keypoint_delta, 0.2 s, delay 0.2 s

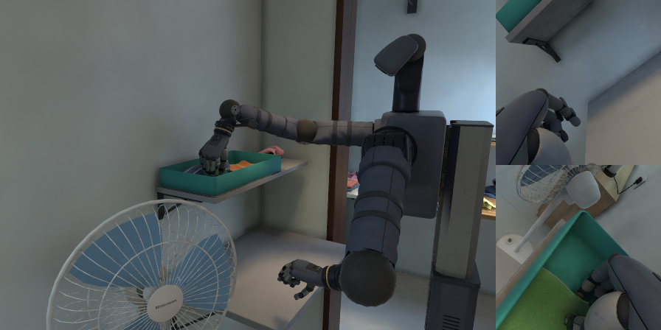R -101 279 1145, 0 97 22, -53 19 -82, 5, tips 15 32 124, 15 61 125, 7 43 72, -10 41 64, -22 39 59. L 118 562 949, -49 81 32, 68 59 -44, 33, tips 15 -13 124, 15 -80 125, 6 -44 74, -10 -40 66, -21 -39 59. Base. Camera 1419, 0 21 98, 100 0 0

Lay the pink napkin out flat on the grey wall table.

R497499496505498507496501493t500495500i500506500m500501502r500500502l501500499 L500500500503503498497497502t500500500i500501500m500500499r500500500l499500500 B500500500
